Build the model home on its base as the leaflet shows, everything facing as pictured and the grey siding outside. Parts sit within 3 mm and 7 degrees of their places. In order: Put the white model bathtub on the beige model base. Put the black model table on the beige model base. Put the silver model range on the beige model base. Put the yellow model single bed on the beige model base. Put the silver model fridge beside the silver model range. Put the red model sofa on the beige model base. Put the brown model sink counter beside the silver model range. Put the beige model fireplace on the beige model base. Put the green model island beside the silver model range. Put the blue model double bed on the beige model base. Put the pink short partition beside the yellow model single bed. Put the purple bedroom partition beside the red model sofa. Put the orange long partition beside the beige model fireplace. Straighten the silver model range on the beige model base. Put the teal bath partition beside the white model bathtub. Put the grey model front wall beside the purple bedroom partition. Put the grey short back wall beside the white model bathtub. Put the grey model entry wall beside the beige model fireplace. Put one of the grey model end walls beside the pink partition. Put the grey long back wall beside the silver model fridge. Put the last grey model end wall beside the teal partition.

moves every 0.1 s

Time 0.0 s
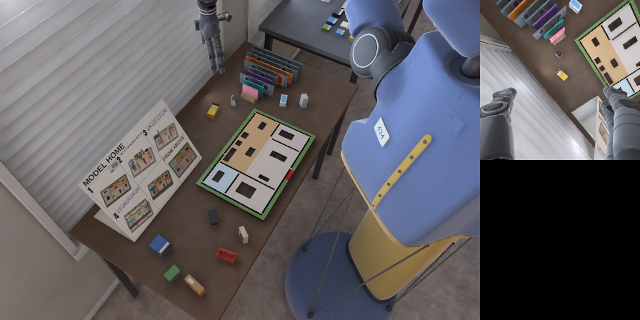C556 R470747535500600500533500406152t500408677i515590678m485590678e564623577

R501498499t500501500i500499500m500499500
R501498498500497500500t500509500i500491500m500491500
R500499495500492501500t500512500i500488500m500488500
R498499492499486501500t500511500i500489500m500489500
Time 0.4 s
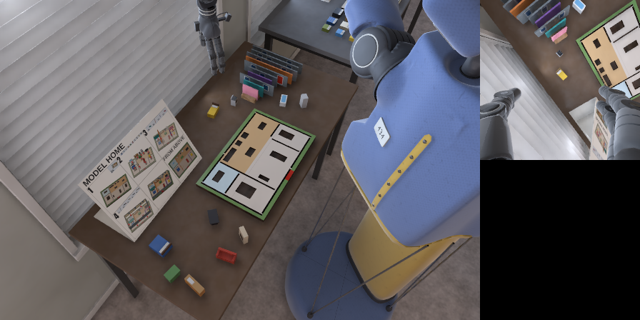C556 R470747533499600499541500409139t500418677i515580679m485580679e564623577

R496498490499481501500t500509499i500490499m500490499
R494498487499474501500t500507499i500489499m500489499
R493499483498467501500t500506500i500489500m500489500
R492499481497464501500t500506500i500488500m500488500
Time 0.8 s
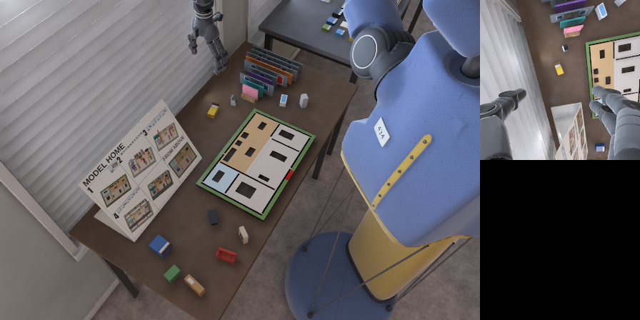C556 R467747527499600496576498436118t500427677i515567678m485567678e560625576

R492498481497463501500t500507500i500488500m500488500
R492500481497462500500t500508500i500488500m500488500
R492503481498462500500t500508500i500488500m500488500
R491513482498464500500t500509500i500488500m500488500
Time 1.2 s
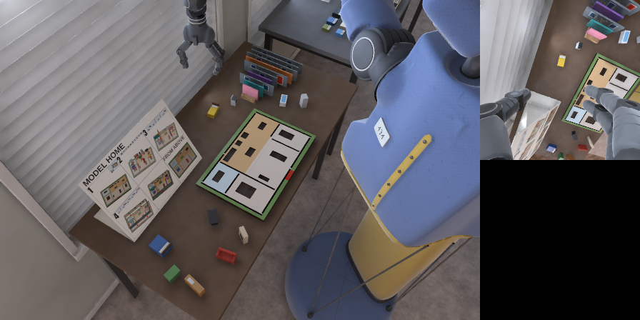C556 R463749519502600493599497489094t500436677i515553678m485553678e553629576

R492524483497467500500t500509500i500488500m500488500
R493534485498471499500t500509500i500488500m500488500
R495540488499478499500t500509500i500488500m500488500
R497545491499484500500t500510500i500488500m500488500
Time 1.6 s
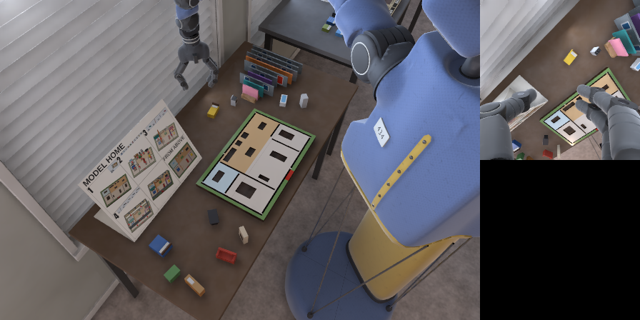C556 R460765513507599492596495529069t500447677i515539678m485539678e541643576

R500545494499489501500t500512500i500495500m500495500
R500544496500494501500t500512500i500495500m500495500
R501534497t500512500i500496500m500496500
R501518498t500512500
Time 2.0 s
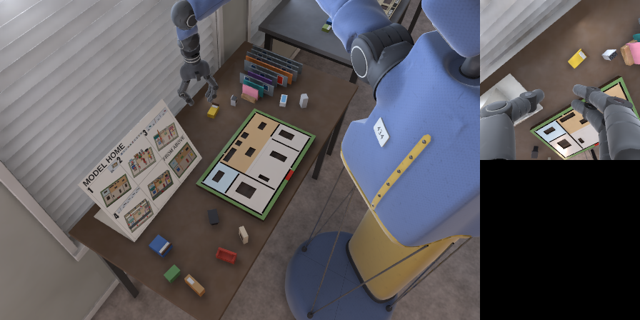C556 R459783512508599492593496536049t500461677i515532678m485532678e538663577

R501506499500500501500t500506499i500494499m500494499
R502504499t500503500i500499500m500499500
R501504499t500505499i500496499m500496499
R501505499t500512497i500492498m500492498
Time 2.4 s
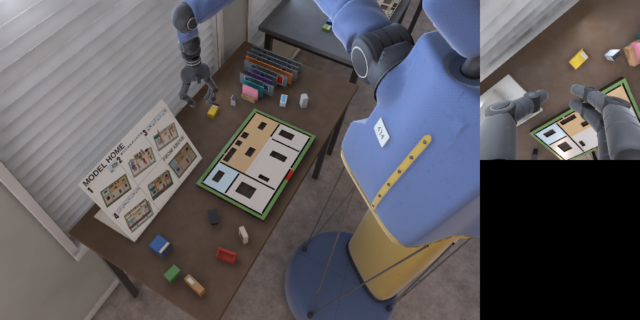C556 R459786512507599492593496537038t500468676i515528678m485528678e538667578

R501505499t500501500i500501500m500501500e503536502
R501505499i500504501e505539503
R502505501e501515501
R504505502m500503501e497492499
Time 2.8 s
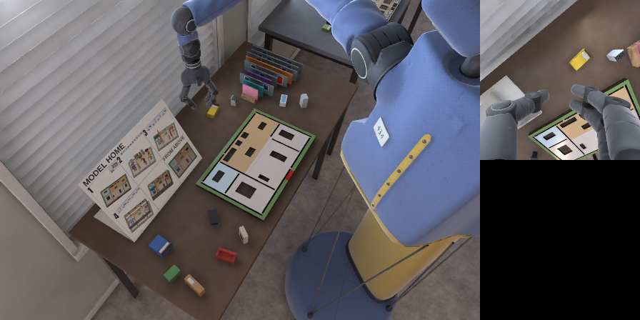C556 R459789512507599491593496537039t500468676i515530678m485529678e539677578

R501502499e493480498
R501506497e491482496
R501510498e490484495
R501510499e493490496
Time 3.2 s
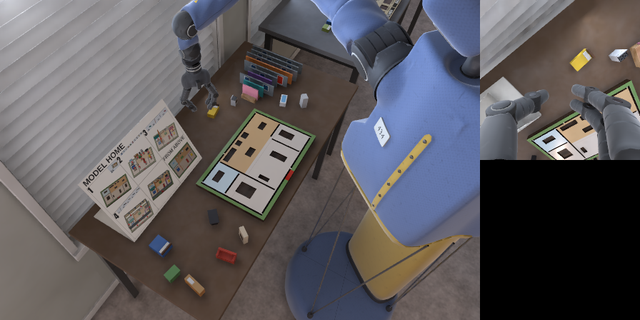C556 R459793512508599492593496537040t500468676i515530678m485530678e535667576

R501506500e497498498
Re500504500
hold
R502498499500500500500
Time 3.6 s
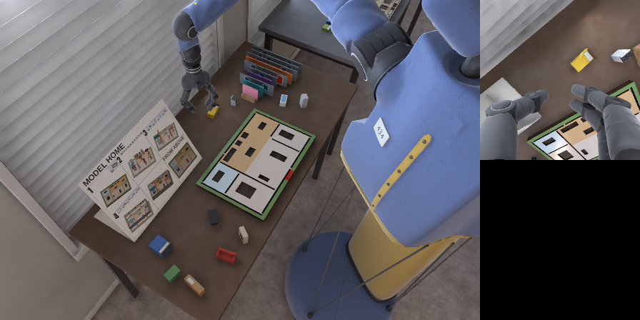C556 R459794512508599492593496536040t500468676i515530678m485530678e535666576

hold
hold
hold
hold
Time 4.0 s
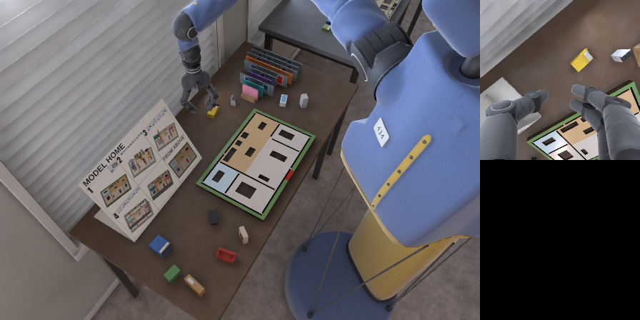C556 R459794512508599492593496537040t500468676i515530678m485530678e534665576

R503497500e504508502
R503497499e503508502
Re501503501
hold
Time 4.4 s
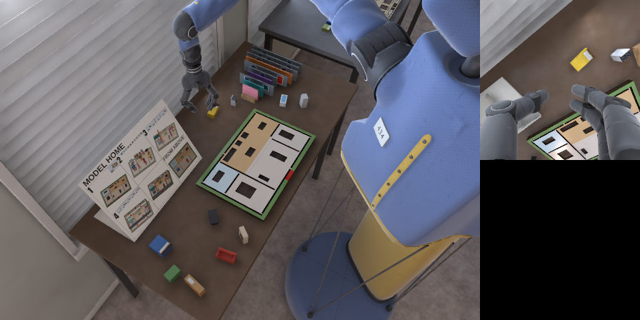C556 R459794512508599492593496537040t500468676i515531678m485530678e535668577

hold
hold
B498502496
B495507486
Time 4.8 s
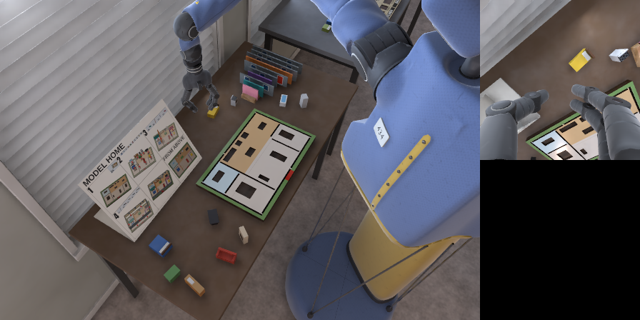C556 R461794513508599492593496536040t500468676i515530678m485530678e537668577

B490514473
B485521461
B481527450
B478533440
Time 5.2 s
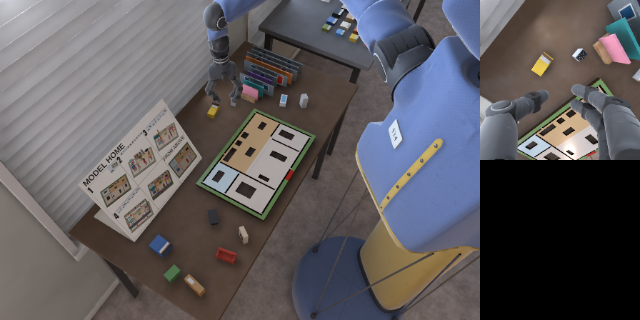C556 R488793527506599491597496523040t500468676i515530678m485530678e567669580

B475537433
B474538429
B474539427
B474539428
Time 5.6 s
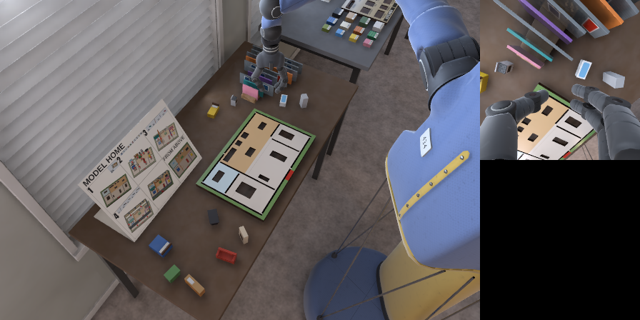C556 R535793541504599489600496501040t500468676i515531678m485530678e622668576

B475537431
B477533438
B480528447
R500499500 B484523458
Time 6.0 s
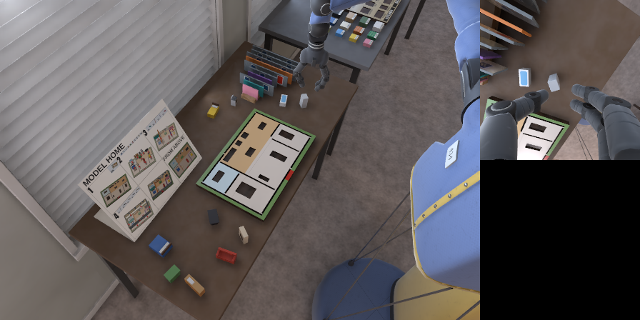C556 R575793545502599489599496483040t500468676i515531678m485530678e669668563

B489516470
B494508484
hold
hold
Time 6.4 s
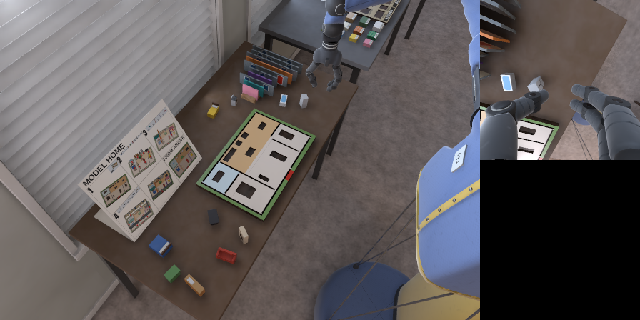C556 R585794546502599489598496479040t500468676i515531678m485530678e683668558

hold
hold
hold
R502498498 B500500500
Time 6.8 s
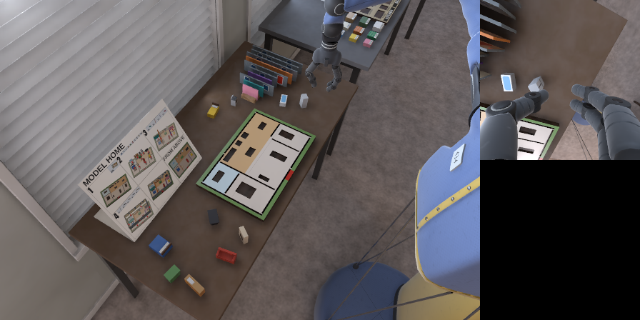C556 R584793545502599489598496479040t500468676i515531678m485530678e683668558

hold
hold
hold
R501498499
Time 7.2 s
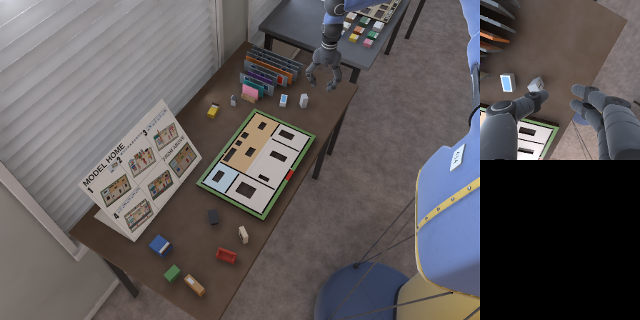C556 R584794546502599489598496479040t500468676i515531678m485530678e683668558

R502498499
R502498499e501501500
R502498499e500498500
R502498500500501500500e501498500
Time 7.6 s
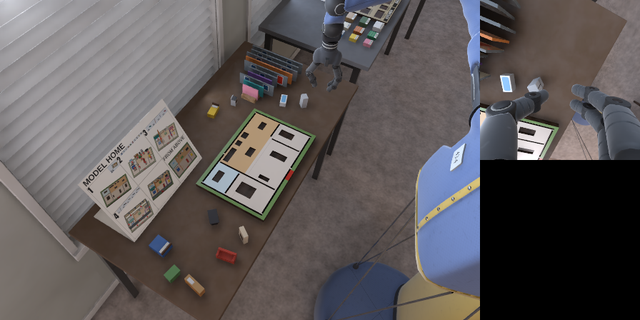C556 R585794546502599489598496479040t500468676i515531678m485530678e684668558

R502498500
hold
R502498499e501501500
R503498499e500501499
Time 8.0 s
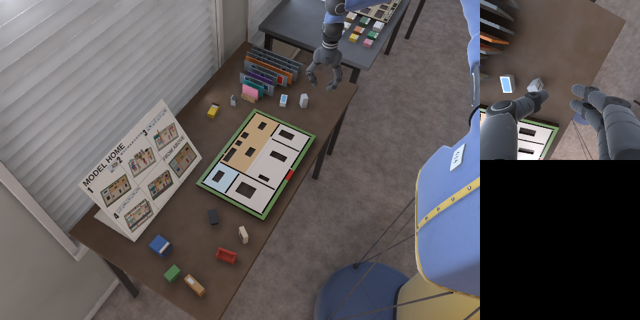C556 R585794546502599489598496478040t500468676i515531678m485530678e684668557

R503498500501501500500e502500500
Re503502500
R502498500
R503499499
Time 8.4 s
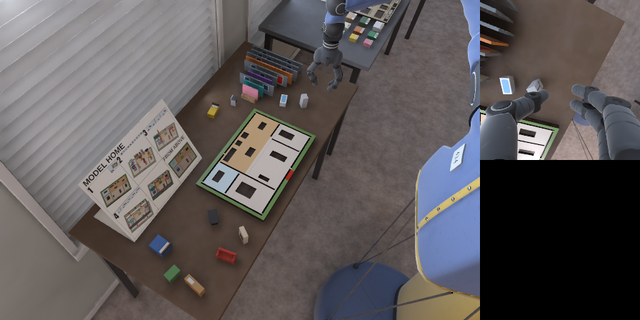C556 R586794547502599489597496477040t500468676i515531678m485530678e685668557

R503498500
R502498500500501500500e503504500
R503498499e503507499
Re504505500
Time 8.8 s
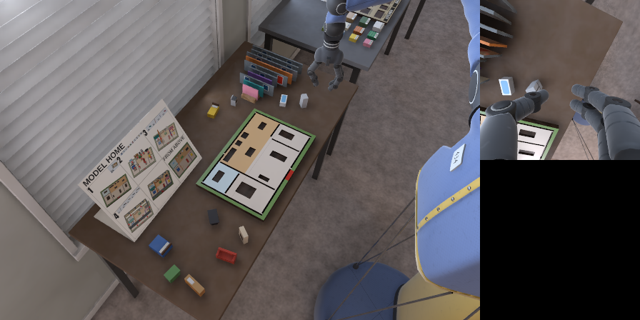C556 R586794547502599489597496477040t500468676i515531678m485530678e686669557

R502498499
R502499500501501500500
Re504508500
R502498499
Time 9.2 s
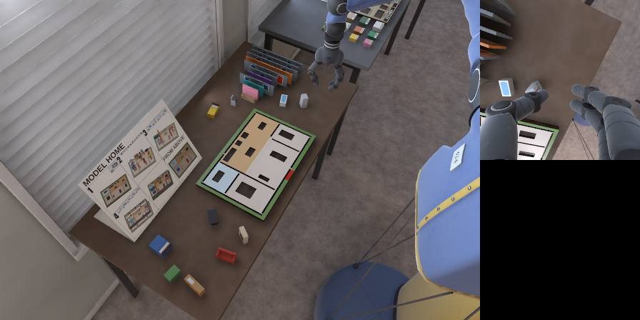C556 R587794547501599490597496476040t500468676i515531678m485530678e686669557

R502499499
R502499499500501500500
hold
R501498498
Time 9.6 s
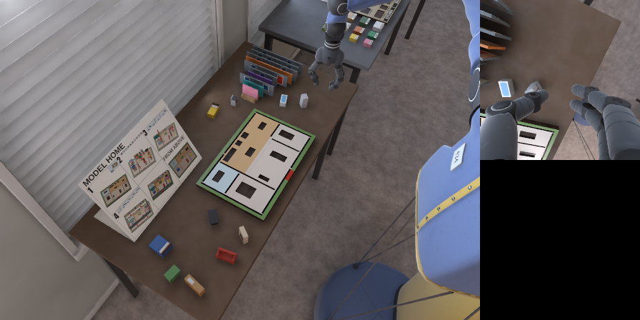C556 R587794547501599490597496475040t500468676i515531678m485530678e686668557

R501499498e504519499
Re506522500
R500500498500501500500
hold
